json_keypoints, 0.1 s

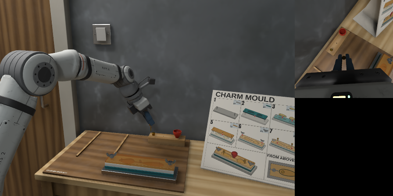R 744 81 137, 46 -20 -86, -40 -92 1, 11. Base. Camera 50 -509 498, 72 63 -28, 66 -75 0
{"arm": {"points": [688.5, 105.1, 240.4, 749.8, 95.1, 136.6, 737.3, 66.2, 136.7]}, "base": [0.0, 0.0, 0.000]}

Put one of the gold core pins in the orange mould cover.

{"arm": {"points": [635.4, 111.9, 250.6, 692.7, 92.1, 146.2, 678.8, 69.1, 146.4]}, "base": [0.1, 0.0, 0.000]}
